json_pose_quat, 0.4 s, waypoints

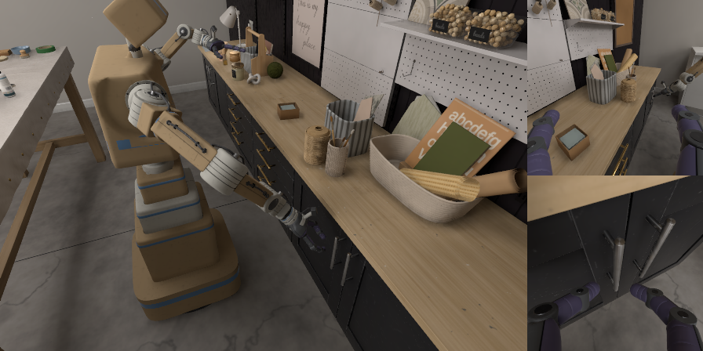R 480 -538 619, 63 -36 -69, -50 -87 -1, 35, tips 0 -26 146, 0 25 147. L 440 313 1045, 47 -87 -18, -88 -48 2, 126, tips 0 75 146, 0 -74 147. Camera 76 -1112 1428, 26 75 -60, 94 -35 -3
{"right": {"position": [0.480, -0.538, 0.619], "rotation": [0.098, 0.888, -0.240, 0.380], "gripper": 0.035, "thumb": [0.000, -0.026, 0.146], "index": [0.000, 0.025, 0.147]}, "left": {"position": [0.440, 0.313, 1.045], "rotation": [0.335, 0.664, -0.386, 0.546], "gripper": 0.126, "thumb": [0.000, 0.075, 0.146], "index": [0.000, -0.074, 0.147]}}

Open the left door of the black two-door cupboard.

{"right": {"position": [0.484, -0.539, 0.614], "rotation": [0.103, 0.884, -0.241, 0.387], "index": [0.000, 0.026, 0.147]}, "left": {"position": [0.439, 0.313, 1.044], "rotation": [0.336, 0.664, -0.386, 0.546]}}
